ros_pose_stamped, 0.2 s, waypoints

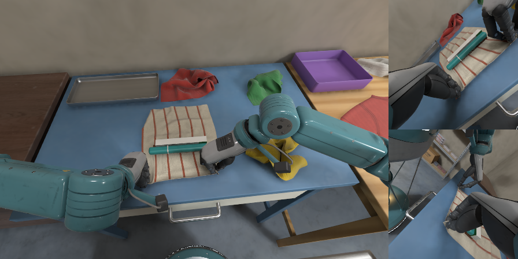R 373 -80 801, 0 2 -100, 3 100 2, 0, tips 14 38 125, 20 50 125, 5 46 124. L 356 105 802, -6 0 -100, -100 1 6, 0, tips 15 -41 126, 22 -52 126, 3 -48 126. Base. Head -6 54. Camera 179 -7 1262, 58 -6 -81, -10 -99 0
right_pose: {position: {x: 0.3728, y: -0.0799, z: 0.8011}, orientation: {x: -0.016, y: -1.000, z: -0.009, w: 0.002}}
right_gripper: {position: 0.0000}
right_thumb: {thumb_x: 0.0138, thumb_y: 0.0381, thumb_z: 0.1249}
right_index: {index_x: 0.0202, index_y: 0.0497, index_z: 0.1253}
right_middle: {middle_x: 0.0047, middle_y: 0.0455, middle_z: 0.1239}
left_pose: {position: {x: 0.3559, y: 0.1053, z: 0.8020}, orientation: {x: 0.704, y: -0.710, z: -0.020, w: 0.021}}
left_gripper: {position: 0.0000}
left_thumb: {thumb_x: 0.0148, thumb_y: -0.0410, thumb_z: 0.1258}
left_index: {index_x: 0.0224, index_y: -0.0516, index_z: 0.1260}
left_middle: {middle_x: 0.0034, middle_y: -0.0479, middle_z: 0.1257}
base: {forward: 0.0000, left: 0.0000, turn_left: 0.000}
head: {pan: -0.100, tilt: 0.948}

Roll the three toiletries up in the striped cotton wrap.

right_pose: {position: {x: 0.3775, y: -0.0804, z: 0.8091}, orientation: {x: -0.020, y: -1.000, z: -0.010, w: 0.011}}
right_thumb: {thumb_x: 0.0167, thumb_y: 0.0537, thumb_z: 0.1199}
right_index: {index_x: 0.0196, index_y: 0.0387, index_z: 0.1215}
right_middle: {middle_x: 0.0040, middle_y: 0.0447, middle_z: 0.1235}
left_pose: {position: {x: 0.3618, y: 0.1057, z: 0.8140}, orientation: {x: 0.704, y: -0.710, z: -0.024, w: 0.023}}
left_thumb: {thumb_x: 0.0158, thumb_y: -0.0560, thumb_z: 0.1210}
left_index: {index_x: 0.0206, index_y: -0.0416, index_z: 0.1221}
left_middle: {middle_x: 0.0041, middle_y: -0.0436, middle_z: 0.1233}
base: {forward: 0.0001, left: 0.0001, turn_left: 0.000}
